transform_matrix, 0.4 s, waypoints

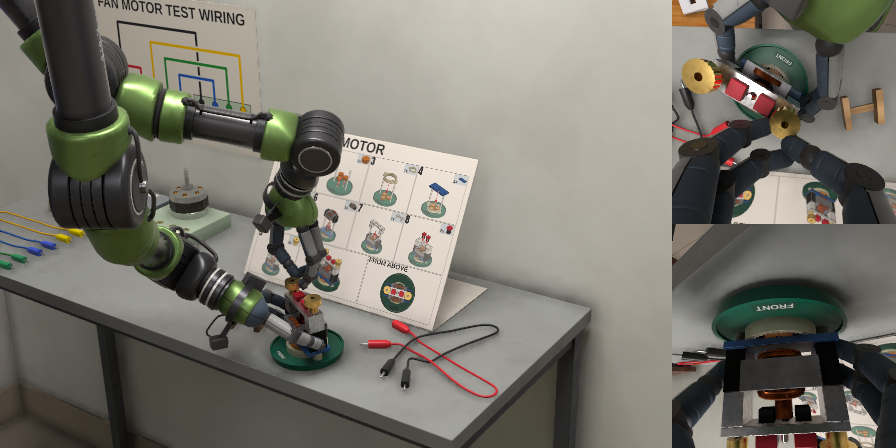R 453 -104 48, 79 -17 -59, 22 98 1, 83, tips 0 -52 145, 12 48 145, -12 48 145. L 480 -66 118, 3 -7 -100, -23 97 -8, 0, tips 0 6 141, 12 -18 147, -12 2 139. Base. Camera -393 -1325 855, 55 73 -39, 79 -61 -4
right matrix: -0.572 0.217 0.791 0.453 0.134 0.976 -0.170 -0.104 -0.809 0.009 -0.588 0.048; gripper: 0.083; thumb: 0.000 -0.052 0.145; index: 0.012 0.048 0.145; middle: -0.012 0.048 0.145
left matrix: -0.974 -0.227 0.028 0.480 -0.228 0.971 -0.073 -0.066 -0.011 -0.077 -0.997 0.118; gripper: 0.000; thumb: 0.000 0.006 0.141; index: 0.012 -0.018 0.147; middle: -0.012 0.002 0.139
base: 0.000 0.000 0.000

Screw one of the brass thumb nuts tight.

right matrix: -0.578 0.223 0.785 0.455 0.135 0.975 -0.177 -0.104 -0.805 0.003 -0.593 0.046; gripper: 0.069; thumb: 0.000 -0.020 0.142; index: 0.012 0.026 0.144; middle: -0.012 0.024 0.144
left matrix: -0.973 -0.231 0.012 0.478 -0.231 0.970 -0.073 -0.067 0.005 -0.074 -0.997 0.118; thumb: 0.000 -0.016 0.127; index: 0.012 0.013 0.133; middle: -0.012 0.009 0.136
